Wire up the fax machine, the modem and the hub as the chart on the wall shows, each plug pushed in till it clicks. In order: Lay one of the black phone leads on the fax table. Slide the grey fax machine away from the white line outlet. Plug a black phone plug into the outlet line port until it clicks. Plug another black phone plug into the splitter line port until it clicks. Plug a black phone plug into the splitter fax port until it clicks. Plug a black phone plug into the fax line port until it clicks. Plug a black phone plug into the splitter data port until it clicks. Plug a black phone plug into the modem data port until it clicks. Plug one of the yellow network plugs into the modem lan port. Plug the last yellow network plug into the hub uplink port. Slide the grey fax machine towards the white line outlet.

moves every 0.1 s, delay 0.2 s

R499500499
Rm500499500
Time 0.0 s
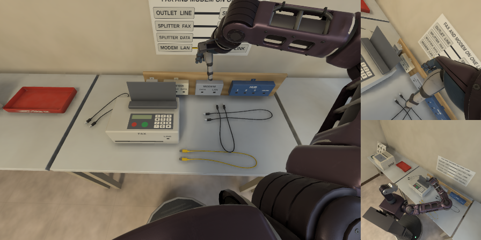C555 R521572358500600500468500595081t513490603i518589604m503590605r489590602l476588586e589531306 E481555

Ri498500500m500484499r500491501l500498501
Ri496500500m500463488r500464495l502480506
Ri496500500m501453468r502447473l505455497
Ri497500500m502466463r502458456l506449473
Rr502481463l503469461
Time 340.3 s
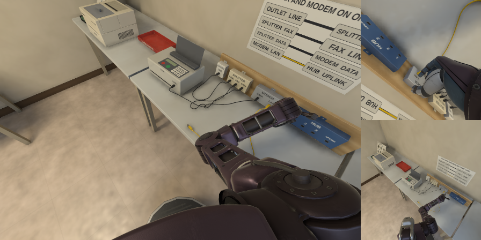C555 R611615353564514576489599491015t513520604i513558605m505536562r492534555l482533550e525605301 E481555

B500551448
B500557441
B500560439
B500557442
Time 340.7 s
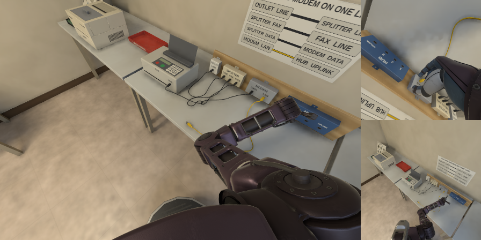C555 R610615353564514576489599491015t513520604i513558605m505536562r492534555l482533550e524605301 E481555

B500548451
B500534464
B500519480
hold
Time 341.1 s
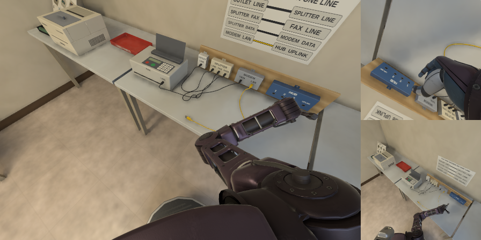C555 R612615353564514576489599491015t513520604i513558605m505536562r492534555l482533550e526605302 E481555

hold
hold
hold
hold
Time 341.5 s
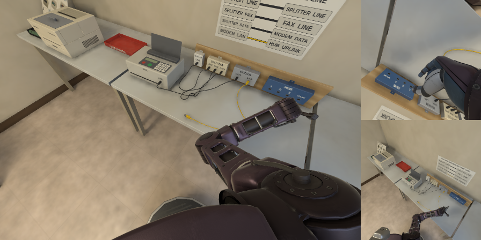C555 R612615353564514576489599491015t513520604i513558605m505536562r492534555l482533550e526605301 E481555

hold
R500496501500498498500
R502488506499494492500
R502475512498488485500e511507494
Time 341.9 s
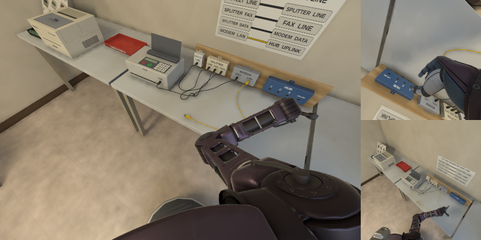C555 R611615353564514576489599491015t513520604i513558605m505536562r492534555l482533550e525605301 E481555

R498463519497482477500e517510490
R491454526495476469500e522513486
R479450533493470462500e525515482
R463452537490464456500e529516478
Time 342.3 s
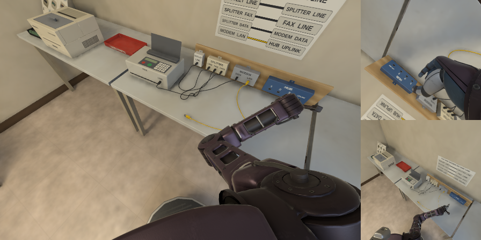C555 R612607358555506583506599488015t513520604i513558605m505536562r492534555l482533550e529607299 E481555

R445460538488459452500e532516475
R427472536486455449500e535515472
R411491530485453449500e536513469
R400510519485451450500e536511468
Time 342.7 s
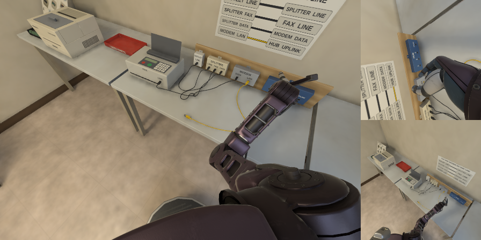C555 R599590371515499599560579492015t513520604i513558605m505536562r492534555l482533550e538612292 E481555

R396530505484451453500e535508467
R399544490485452458500e533505469
R408553478485455463500e531502471
R421555469487459469500
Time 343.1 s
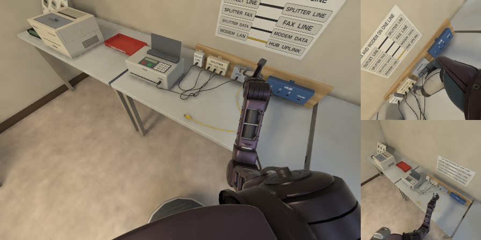C555 R567590380468522592591535523015t513520604i513558605m505536562r492534555l482533550e551617281 E481555

R438550465489465476500
R454541468491473482500
R470528475494481489500
R484515486496489494500
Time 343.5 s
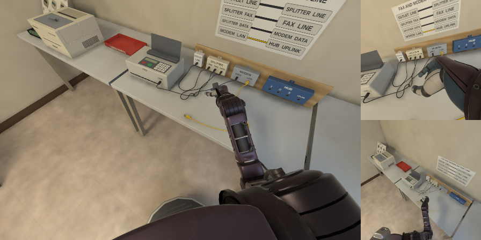C555 R531613369443561555571502571015t513520604i513558605m505536562r492534555l482533550e560618271 E481555

R494505494
hold
R499500500
hold
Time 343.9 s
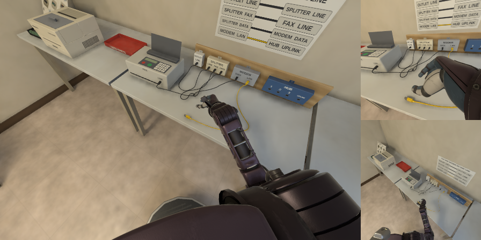C555 R523621362442570541558500582015t513520604i513558605m505536562r492534555l482533550e563617269 E481555

R499501500
R499506500
R498515500
R496527501
R495536502501500500500
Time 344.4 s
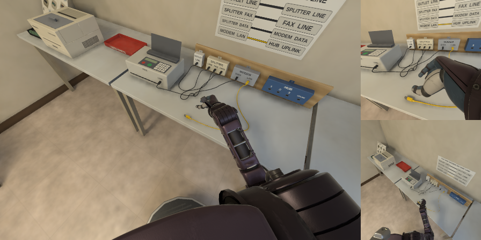C555 R523622362441570541558500582015t513520604i513558605m505536562r492534555l482533550e563617268 E481555

R494541502e492505490
R494540502
R495534501
R496526501
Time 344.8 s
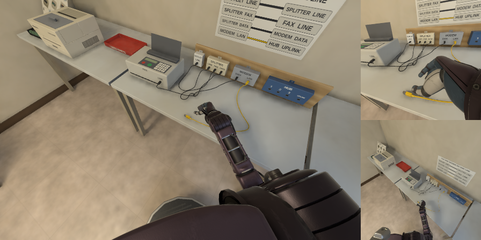C555 R522635363441569541557500582015t513520604i513558605m505536562r492534555l482533550e560619265 E481555

R498517501
R498511501
R499505500
hold
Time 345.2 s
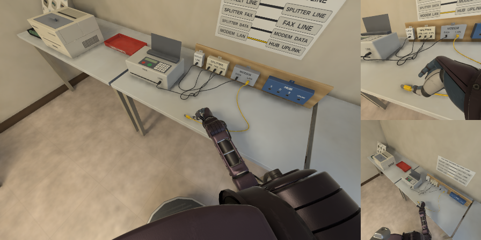C555 R521645364441569541557500582015t513520604i513558605m505536562r492534555l482533550e557620263 E481555

R499501499
R499500500
hold
hold
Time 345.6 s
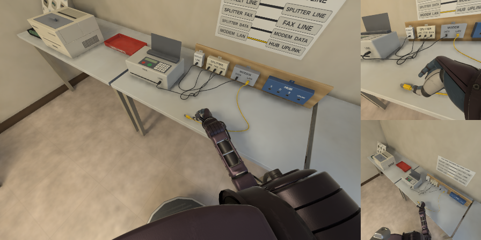C555 R520646364441569542558500582015t513520604i513558605m505536562r492534555l482533550e557620263 E481555

hold
R496502502
R493505504
R488509507
R486512508
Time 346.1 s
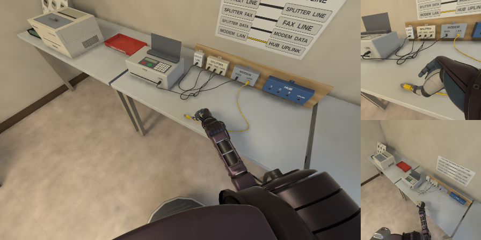C555 R520646364441569542558500582015t513520604i513558605m505536562r492534555l482533550e556620263 E481555

R485514509
R486515508
R489515506
R492513504500500499500
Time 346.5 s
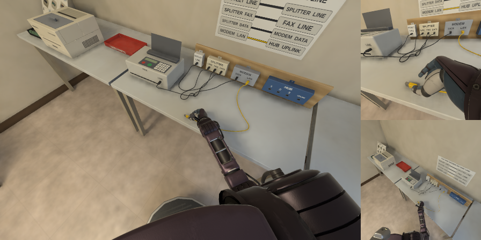C555 R515651368441569541557500582015t513520604i513558605m505536562r492534555l482533550e551621266 E481555

R495510502
R497508501
R499505500
R500504500
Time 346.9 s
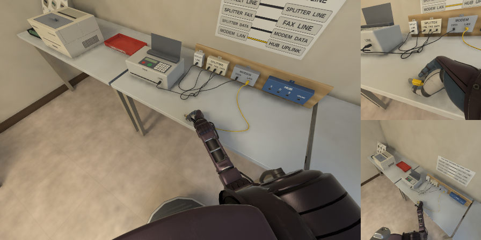C555 R512656369442570541557499582015t513520604i513558605m505536562r492534555l482533550e547621268 E481555

hold
hold
hold
hold
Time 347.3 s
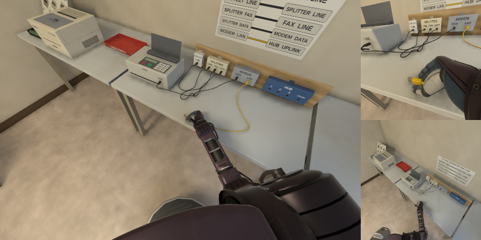C555 R513657369442570541557499582015t513520604i513558605m505536562r492534555l482533550e547621268 E481555

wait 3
Rt500504500i500495500
hold
Rt499504500i500495500
R499500500t499504500i500494500
Ri500494500
Rt500504500i501494500
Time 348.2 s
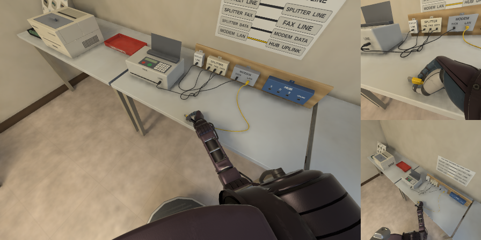C555 R513657369442570541557499582009t513523604i513554606m505536562r492534555l482533550e547621268 E481555

Rt500504500i501494500
Rt500504500i501494499
Rt500504499
Rt500511496i502487495m500500499r500500499l500500499
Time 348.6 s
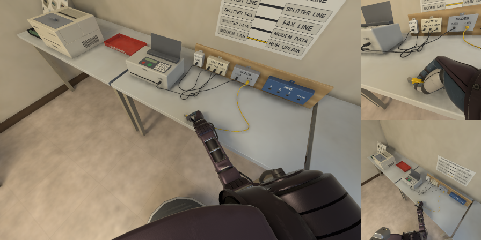C555 R512657370442570541557500582003t513527605i513547606m505536562r492534555l482533550e547621268 E481555

Rt501515495i503485494m500500497r500500497l500500498
Rt500510497i502490496
Rm500500497l500500498
Rm501500497r500500498l500500498
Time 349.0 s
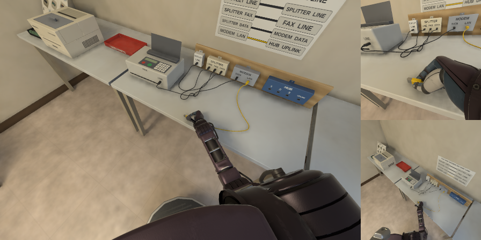C555 R512657370442570541557500582000t513528604i515545606m505536561r492534554l482533549e547621268 E481555

Rr500500498
Ri501490497m500500497r500500498l501501498
hold
Rm500500498r500501498l500500498
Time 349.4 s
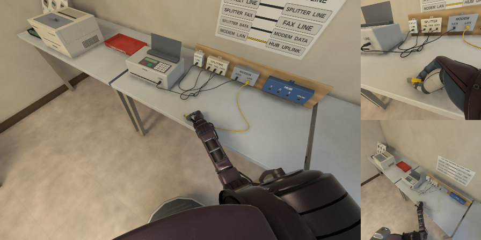C555 R512657370442570541557499582001t513528604i514546606m506536557r492534551l482533546e547621268 E481555

hold
hold
R499495499m500501499r499501499l500501499
R499489499
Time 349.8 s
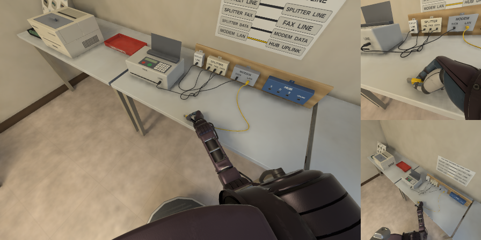C555 R512657370442570541557499582001t513528604i515546606m506536555r492534549l482534544e547621268 E481555

R500480500
R500473500e510498503
R500464500
R499460500
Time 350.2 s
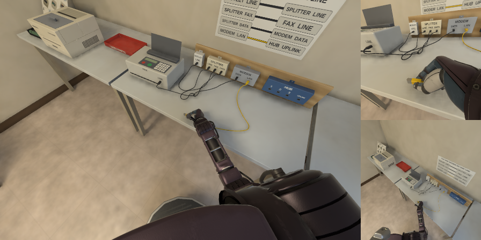C555 R513652369442570541558500582001t513528604i515546606m506537554r491535548l482535544e547621268 E481555

R499462500r500501499
R499468500t501511497i501488495
R499477500t501509498i501490496
R499485500
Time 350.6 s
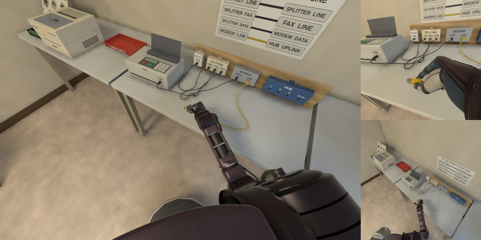C555 R513638369442570541558499582001t512528604i515546606m506537554r491536548l482535543e550620270 E481555

R499492500t501510497
hold
hold
hold
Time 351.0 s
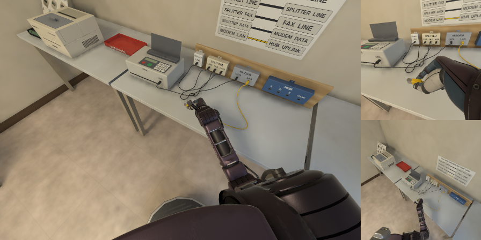C555 R512633370442570541557499582001t512528605i514545606m506537554r491536547l482535543e551620271 E481555

B502497497
B506489490
B511476480
B517463470
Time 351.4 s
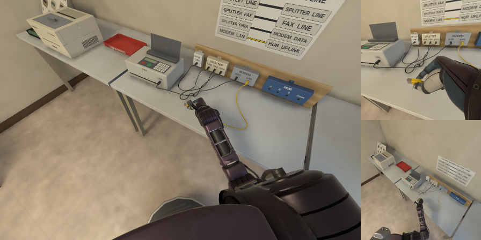C555 R513633370442570542557499582001t512528604i514545606m506537554r491536547l482535543e551620272 E481555

B522453461
B525446454
B526443451
B527442451
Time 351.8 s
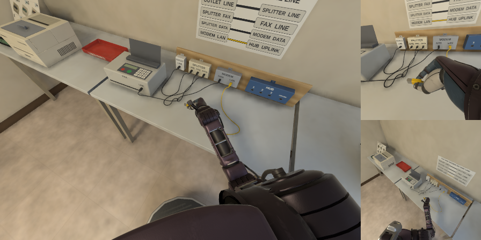C555 R513633370442570542558499582001t512528604i514545606m506537554r491536547l482535543e548620270 E481555

B526444453
B523449458
B519458465
B514470475
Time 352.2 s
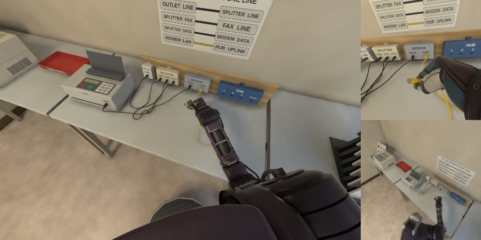C555 R513633369442570541557500582001t512528604i514545606m506537554r491536547l482535543e548620269 E481555

B508483485
hold
hold
hold
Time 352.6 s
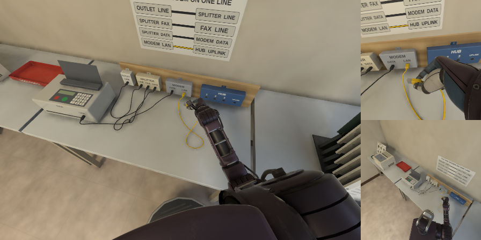C555 R512633369441570541557500582001t512528604i514545606m506537554r491536547l482535543e549620270 E481555

R501500500
hold
hold
hold
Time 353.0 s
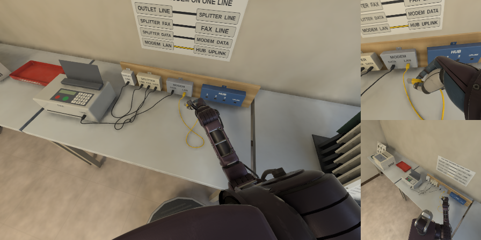C555 R513633370442570541557499582001t512528604i514545606m506537554r491536547l482535543e551620271 E481555

R500500499499501502500
R502500500498503504500
R507502500497505507500
R513503500497507510500
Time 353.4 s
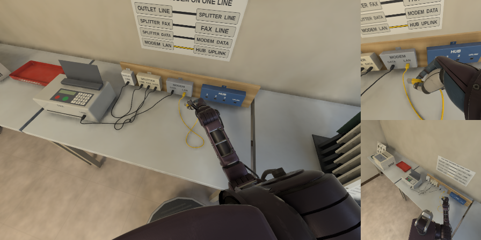C555 R513633370441569541558501581001t512528604i514545606m506537554r491536547l482535543e551620271 E481555

R519504500495508513500
R524505500494510515500
R525505500494511515500
R525506500494511516500
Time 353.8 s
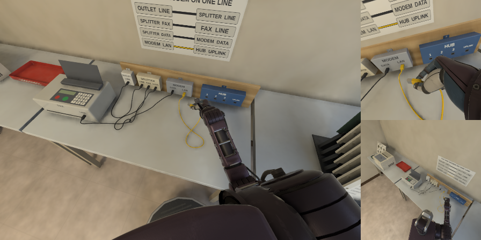C555 R518634370436563543564514575001t512528604i514545606m506537554r491536547l482535543e551620270 E481555

R524505500494511516500
R524505500493511516500
R523505500493511516500
R522505500493511516500
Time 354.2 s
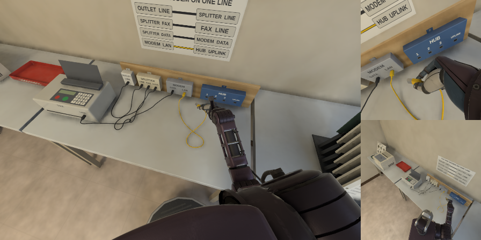C555 R528636370430552549569533564001t512528604i514545606m506537554r491536547l482535543e552620268 E481555

R521506500494511516500
R521505500494511516500
R521505500494511516500e505499501
R521505500493511516500
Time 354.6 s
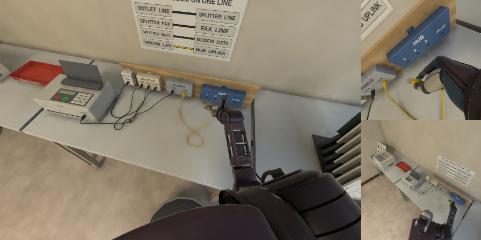C555 R536638370427541555568553550001t512528604i514545606m506537554r491536547l482535543e553620267 E481555

R521505500493511516500
R520505500493511516500
R520504500494511516500
R520505500494511516500
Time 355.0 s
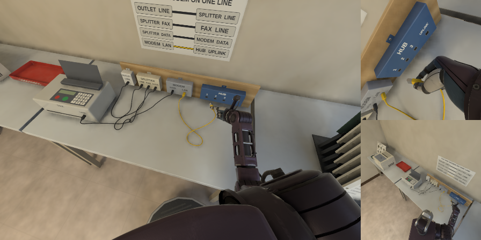C555 R543639371427532561562569537001t512528604i514545606m506537554r491536547l482535543e554620268 E481555

R520505500494511516500
R521505500493511516500t503510497i501491497
R521504500493511516500
R522504500493511516500
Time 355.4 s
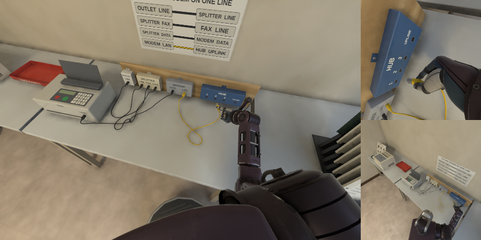C555 R552641371432521570548585522001t512528604i514545606m506537554r491536547l482535543e554620269 E481555

R522505500494511516500
R523505500494511517500
R523505500493511516500t500510497i501489496
R524505500493511516500i501490496
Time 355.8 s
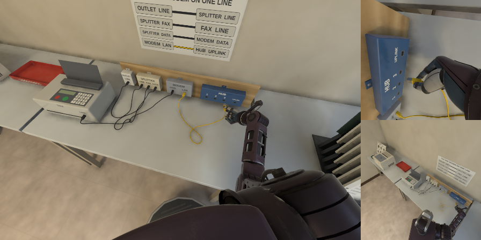C555 R561643372438513578531595508001t513528604i514546606m506537554r491536547l482535543e555619271 E481555

R521504500494510514500
R517504500495508512500i502490497
R511502500496506509500
R507501500497505506500
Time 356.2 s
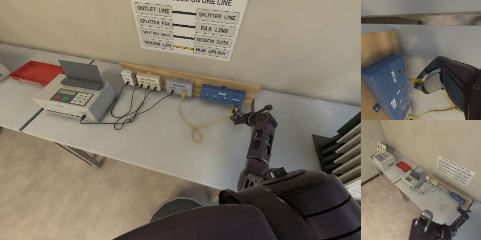C555 R569645372447508585511599497001t512528604i514546606m506537554r491536547l482535543e557617275 E481555

R503500499498503504500e505498500
R501500499499502503500
Re509498497
hold
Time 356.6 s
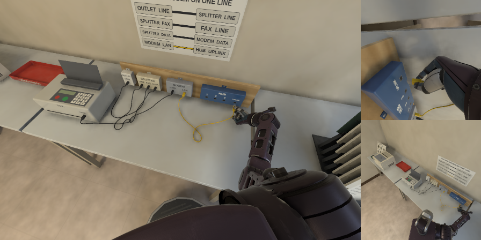C555 R572645372451507587503600493001t512528604i514546606m506537554r491536547l482535543e558617276 E481555

hold
hold
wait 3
R500500503497501501500
R501499507494501502500
